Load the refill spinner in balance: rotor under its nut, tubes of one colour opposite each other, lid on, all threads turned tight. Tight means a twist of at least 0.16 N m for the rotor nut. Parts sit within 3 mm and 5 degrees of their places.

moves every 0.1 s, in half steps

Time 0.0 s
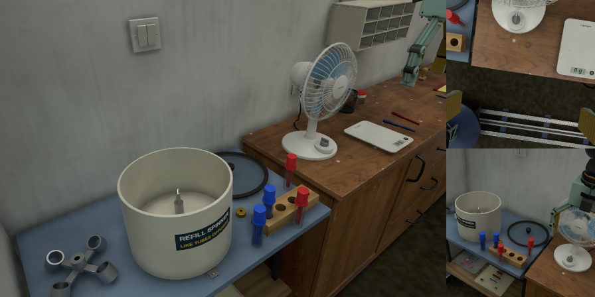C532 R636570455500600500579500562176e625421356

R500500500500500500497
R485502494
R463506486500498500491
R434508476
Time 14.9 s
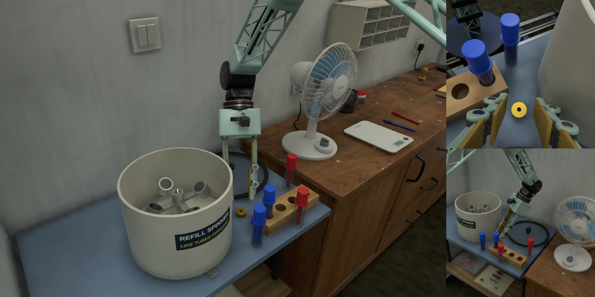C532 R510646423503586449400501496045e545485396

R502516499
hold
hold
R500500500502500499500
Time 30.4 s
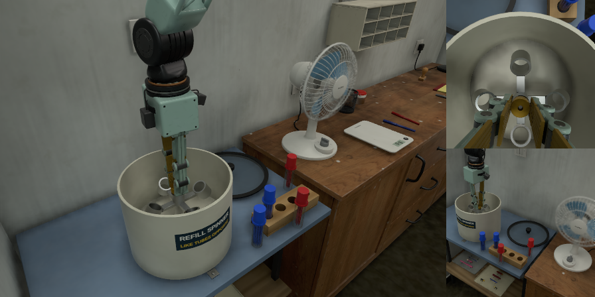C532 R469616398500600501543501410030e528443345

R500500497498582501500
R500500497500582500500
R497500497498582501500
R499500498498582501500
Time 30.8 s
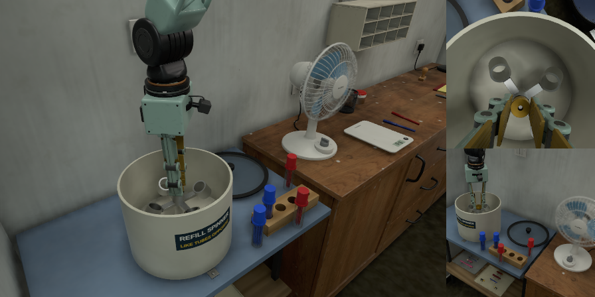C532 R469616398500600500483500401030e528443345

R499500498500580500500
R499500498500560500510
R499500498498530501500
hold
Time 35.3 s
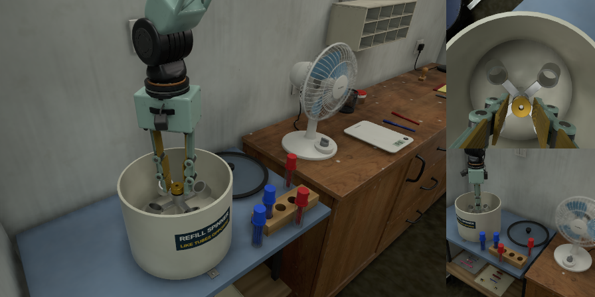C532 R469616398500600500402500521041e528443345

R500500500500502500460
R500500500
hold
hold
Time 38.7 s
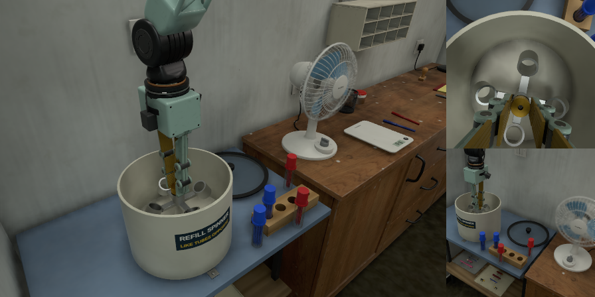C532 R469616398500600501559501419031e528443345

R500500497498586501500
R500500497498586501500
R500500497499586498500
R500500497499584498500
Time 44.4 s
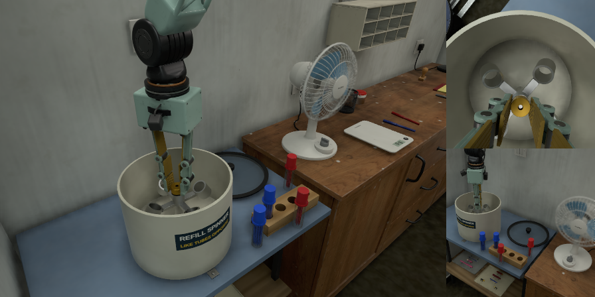C532 R469616398500600500409500542030e528443345

R503500497499584498500
R503500497499586498500
R503500497500586500500
R504500499499586498500
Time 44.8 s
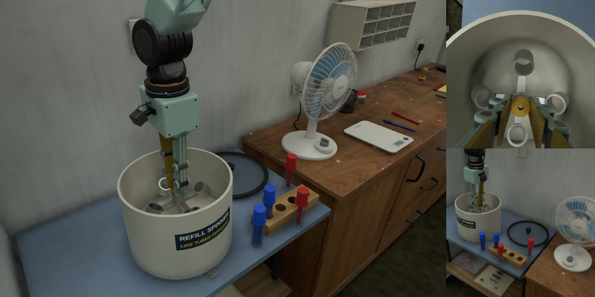C532 R469616398500600500450499587030e528443345

R504500499499586498500
R503500497500584500500
R503500497500584500500
R503500497499586498500
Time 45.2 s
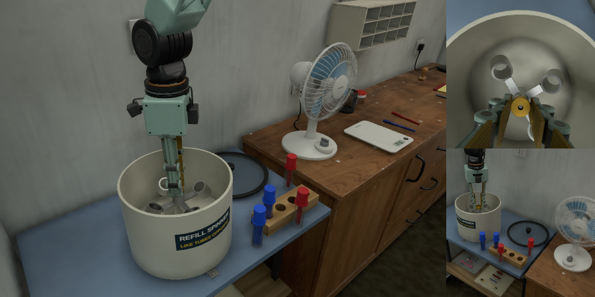C532 R469616398500600500502500600030e528443345

R503500497499586498500
R503500497500586500500
R503500497498586501500
R503500497497586500500
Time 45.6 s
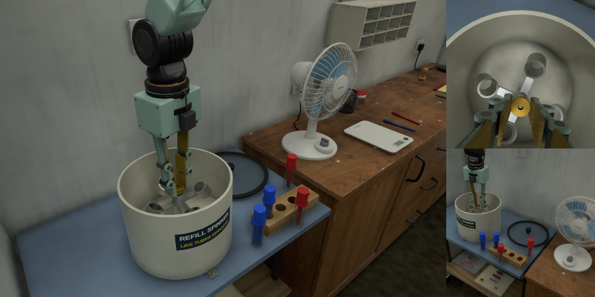C532 R469616398499600501566500575030e528443345

R503500497499586498500
R503500497499584498500
R503500497498584501500
R503500497497586500500
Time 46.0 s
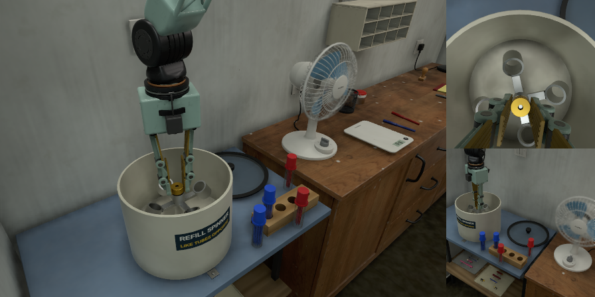C532 R469616398500600500597500523030e528443345

R503500497500586500500
R503500497500586500500
R503500497498586501500
R503500497497586500500
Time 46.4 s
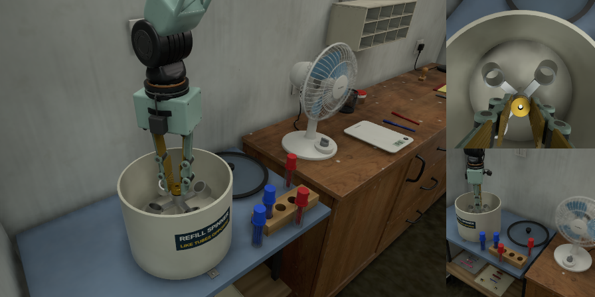C532 R469616398500600501592500461030e528443345

R503500497497584500500
R503500497500586500500
R503500497500586500500
R503500497500586500500
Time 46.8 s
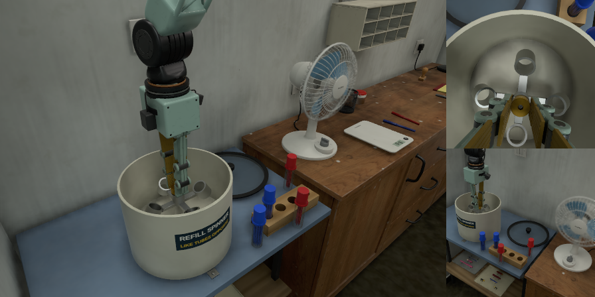C532 R469617398500600500552500415030e528444345

R503500497500586500500
R502500499500586500500
R502500499500584500500
R502500499500584500500
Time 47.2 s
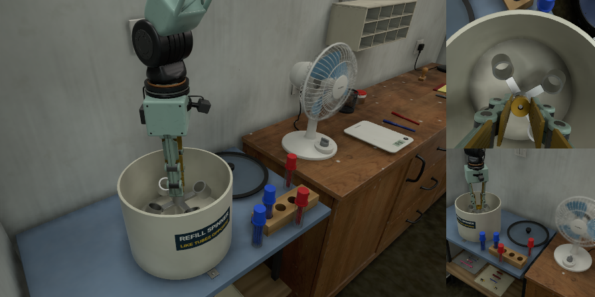C532 R469617398500600500493500400030e528444345

R502500499500580500500
R502500499500564500510
R502500499500534500500
hold
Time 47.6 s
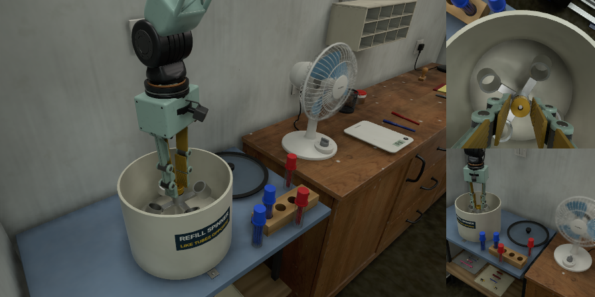C532 R469617398500600500451500413040e527444345

hold
R500500500500486500500
R500500500500456500500
R500500500500430500500
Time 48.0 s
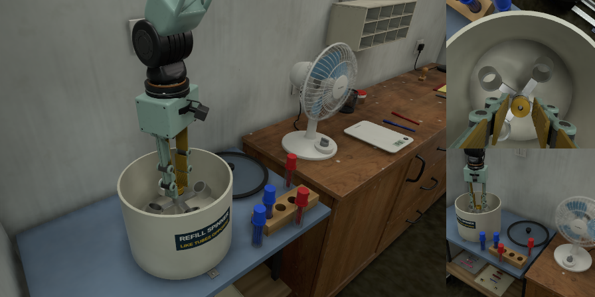C532 R469617398500600500457500410041e528443345

R500500500500418500500
R500500500500416500500
R500500500500416500500
R500500500500416500500
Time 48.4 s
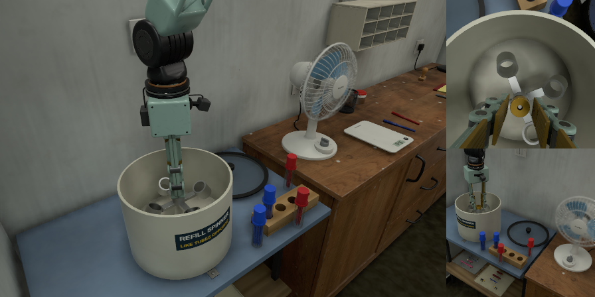C532 R469617398500600500523500403040e528443345

R500500500499416498500
R500500500499418498500
R500500500500418500500
R500500500500416500500
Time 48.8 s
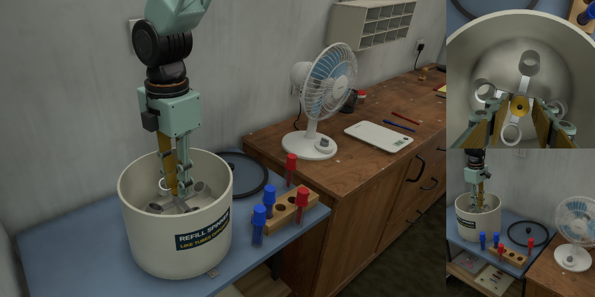C532 R469617398500600500570500428041e528444345

R500500500500416500500
R500502500500416500500
R502500499500416500500
R500500500500416500500
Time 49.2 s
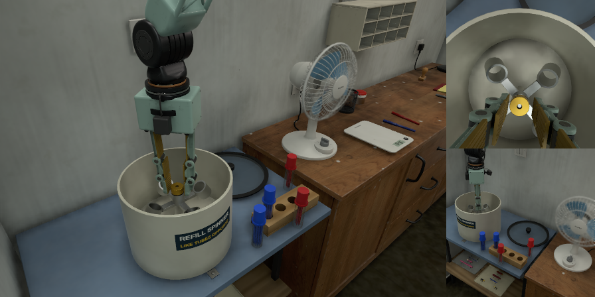C532 R469617398500600500600500490041e528444345

R500500500500416500500
R500500500500416500500
R500500500500416500500
R500500500500418500500
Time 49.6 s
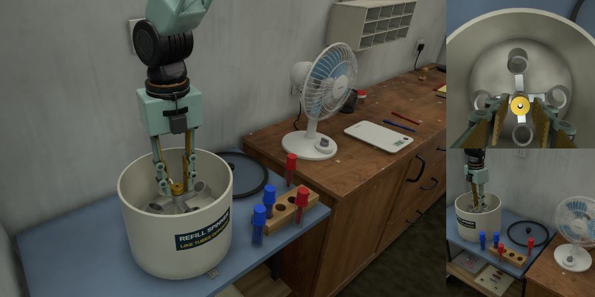C532 R469617398500600500586500550040e528444345

R500500500500416500500
R500500500500416500500
R500500500500416500500
R500500500500416500500
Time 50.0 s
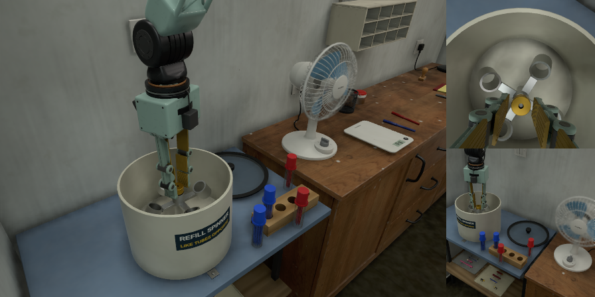C532 R469617398500600500548500588040e528444345

R500500500500416500500
R500500500500418500500
R500500500500418500500
R500500500500416500500
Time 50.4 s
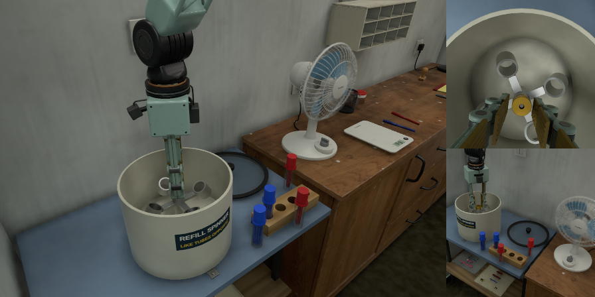C532 R469617398500600500481500598040e528444345

R500500500500416500500
R500500500500416500500
R500500500500416500500
R500500500500416500500
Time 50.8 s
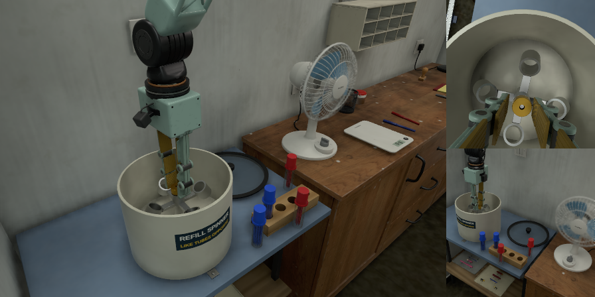C532 R469617398500600500427500568040e528444345

R500500500500418500500
R500500500500424500500
R500500500500450500500
R500500500500480500500
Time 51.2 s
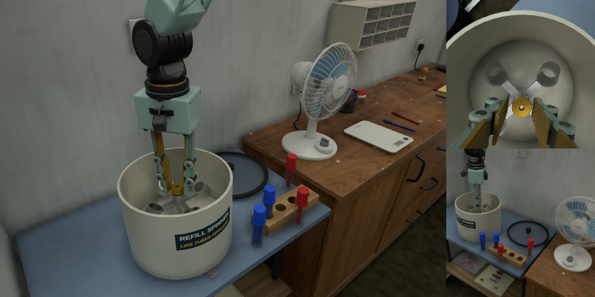C532 R469617398500600500403500523040e527444345

hold
R500500500500500500460
hold
hold
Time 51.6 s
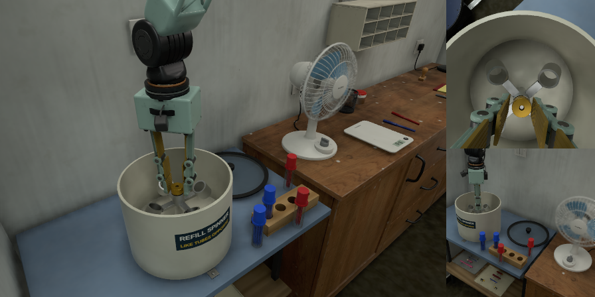C532 R469617398500600500402500521033e527444345

hold
hold
hold
R503500500500532500500
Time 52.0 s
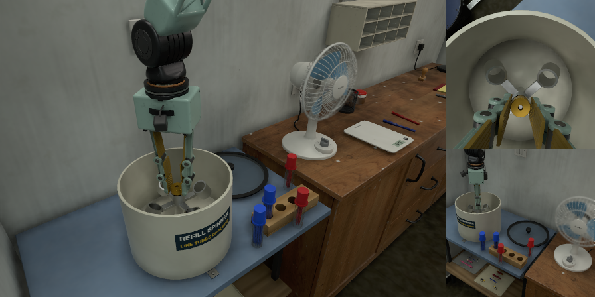C532 R469617398500600500402500521031e527444345

R503500500500564500500
R503500500500580500500
R504500499500584500500
R504500499500586500500
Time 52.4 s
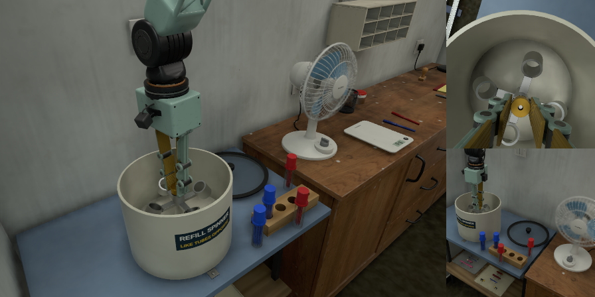C532 R468617398500600500426500567031e527444345

R504500499500586500500
R504500499500586500500
R504500499500586500500
R504500499499586498500
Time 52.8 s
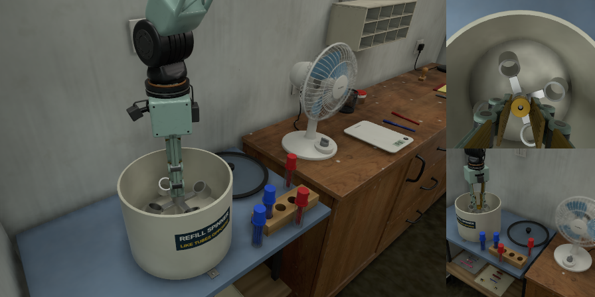C532 R468617398499600500487500599031e528444345

R504500499499586498500
R504500499499584498500
R503500497499586498500
R503500497499586498500
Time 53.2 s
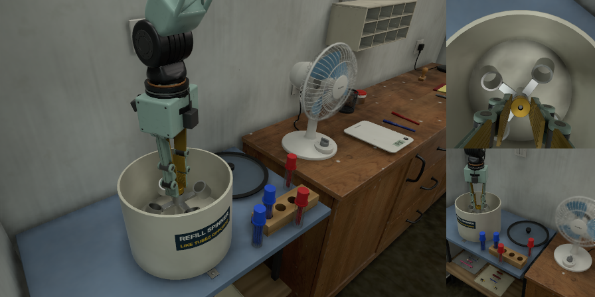C532 R468617398500600500547500588031e528444345

R505500496499586498500
R505500496500586500500
R505500496499586498500
R503500497497584500500
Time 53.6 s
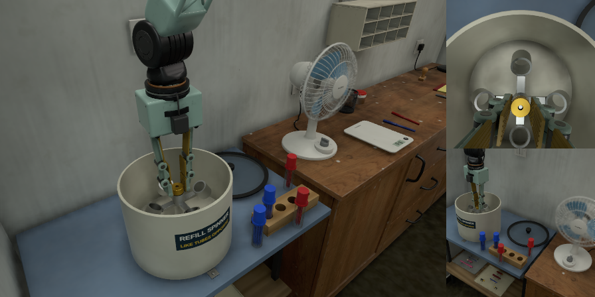C532 R469617398500600501590500544031e528443345

R503500497497584500500
R503500497500586500500
R503500497500586500500
R502500496497586500500
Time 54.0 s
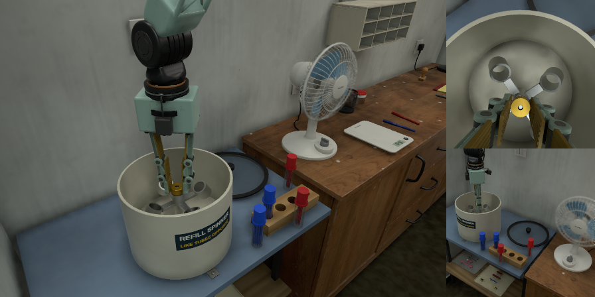C532 R469617398500600501599500484031e527444345

R502500496496586501500
R502500496498586501500
R503500497500586500500
R502500496500586500500
